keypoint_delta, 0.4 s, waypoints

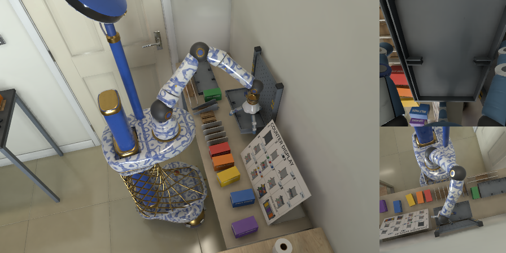R 228 1283 1031, -8 100 -1, 95 7 -32, 142, tips 0 -99 135, 93 53 132, -86 50 135. Base. Camera 2217, -6 79 61, 100 8 0

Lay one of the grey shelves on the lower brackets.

R482487511529520494529480495t500500500i507504492m499501500 B500500500
